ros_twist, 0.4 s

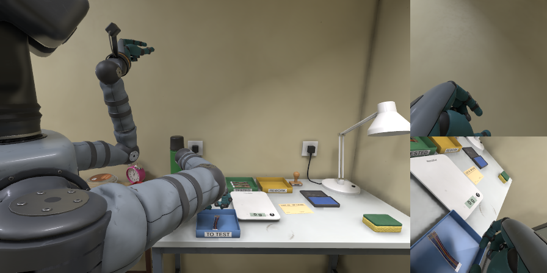R 529 43 78, -5 -7 -100, 79 -61 0, 16, tips 17 25 106, 17 69 108, 6 44 74, -10 40 66, -21 39 60. L 436 292 635, 97 7 21, 17 -86 -49, 14, tips 15 -26 124, 15 -67 126, 6 -44 74, -10 -40 66, -21 -39 60. Camera 54 -381 471, 69 70 -20, 71 -70 0

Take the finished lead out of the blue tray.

right_twist: {linear: {x: 0.000, y: 0.002, z: -0.060}, angular: {x: 0.00, y: 0.00, z: 0.02}}
right_gripper: {position: 0.016}
right_thumb: {thumb_x: 0.000, thumb_y: 0.000, thumb_z: 0.000}
right_index: {index_x: 0.000, index_y: 0.000, index_z: 0.000}
right_middle: {middle_x: 0.000, middle_y: 0.000, middle_z: 0.000}
right_ring: {ring_x: 0.000, ring_y: 0.000, ring_z: 0.000}
right_little: {little_x: 0.000, little_y: 0.000, little_z: 0.000}
left_twist: {linear: {x: 0.000, y: 0.000, z: 0.000}, angular: {x: 0.00, y: 0.00, z: 0.00}}
left_gripper: {position: 0.014}
left_thumb: {thumb_x: 0.000, thumb_y: 0.000, thumb_z: 0.000}
left_index: {index_x: 0.000, index_y: 0.000, index_z: 0.000}
left_middle: {middle_x: 0.000, middle_y: 0.000, middle_z: 0.000}
left_ring: {ring_x: 0.000, ring_y: 0.000, ring_z: 0.000}
left_little: {little_x: 0.000, little_y: 0.000, little_z: 0.000}
